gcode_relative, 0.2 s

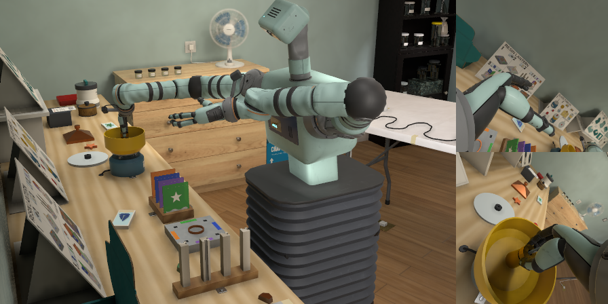R 461 -591 155, 0 1 -100, -20 -98 -1, 24, tips 14 22 104, 18 58 105, 4 57 105. L 433 83 413, 28 -96 -5, -90 -28 33, 81, tips 13 10 103, 18 -89 104, 3 -89 105. Base. Camera 873 1372 783, -37 -86 -34, -92 40 -2

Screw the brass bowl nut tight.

T1 G91 G1 X-0.4 Y-0.1 Z-0.1 A0.0 B0.1 C-4.4 S9.9
T1 M100 (thumb) -0.2 -13.5 4.1
T1 M100 (index) 1.6 7.9 1.6
T1 M100 (middle) -0.2 5.5 1.7
